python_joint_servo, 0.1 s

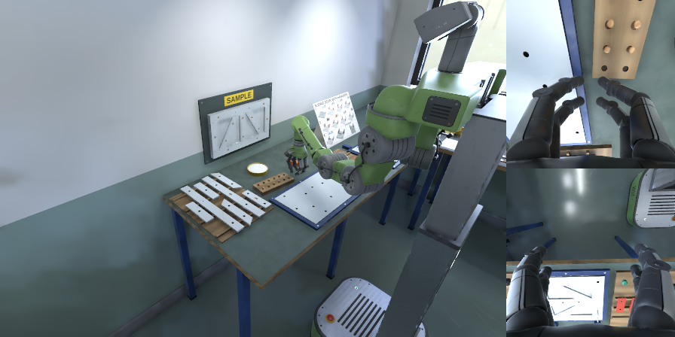R joints 80 -20 94 39 120 148 -50, 149 -601 129, 0 0 -100, 0 100 0, 126, tips 18 -74 147, 18 74 147, -18 74 147, -18 -74 147. L joints -26 20 43 43 130 136 -32, 554 -36 69, 0 -1 -100, 99 -12 0, 19, tips 18 18 146, 18 -18 147, -18 -17 147, -18 17 147. Torso joints 683. Base. Camera -185 959 809, 63 -59 -51, -68 -73 0
right.servo_j([1.404, -0.357, 1.635, 0.687, 2.096, 2.577, -0.878])
right.gripper.move(0.126)
right.move_thumb(0.018, -0.074, 0.147)
right.move_index(0.018, 0.074, 0.147)
right.move_middle(-0.018, 0.074, 0.147)
right.move_ring(-0.018, -0.074, 0.147)
left.servo_j([-0.452, 0.347, 0.759, 0.758, 2.261, 2.370, -0.552])
left.gripper.move(0.019)
left.move_thumb(0.018, 0.018, 0.146)
left.move_index(0.018, -0.018, 0.147)
left.move_middle(-0.018, -0.017, 0.147)
left.move_ring(-0.018, 0.017, 0.147)
torso.move(0.683)
base.move(0.000, 0.000, 0.000)

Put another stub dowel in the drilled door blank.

right.servo_j([1.404, -0.355, 1.633, 0.685, 2.096, 2.577, -0.878])
left.servo_j([-0.378, 0.393, 0.701, 0.735, 2.301, 2.303, -0.582])
